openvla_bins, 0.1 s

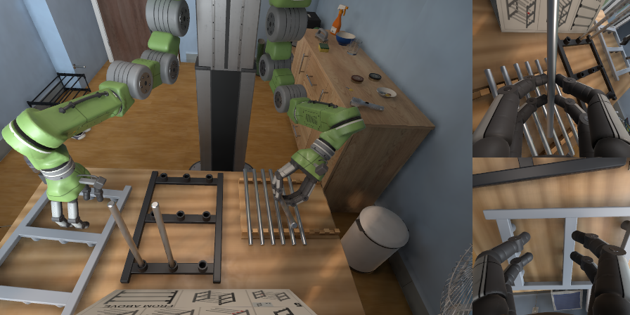R -388 133 642, -7 71 70, -7 70 -71, 61, tips 18 -39 147, 18 39 147, -18 39 147, -18 -39 147. L 121 106 674, -63 77 15, -78 -62 -11, 6, tips 19 11 145, 18 -11 146, -18 -11 146, -18 11 146. Base. Camera 666, 6 -71 -70

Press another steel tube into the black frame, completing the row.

128 128 128 128 128 128 125 128 128 128 128 128 128 128 128 128 128 128 128 114 132 116 115 128 130 0 128 128 128 128 128 128 128 128 128 128 128 128 128 128 128
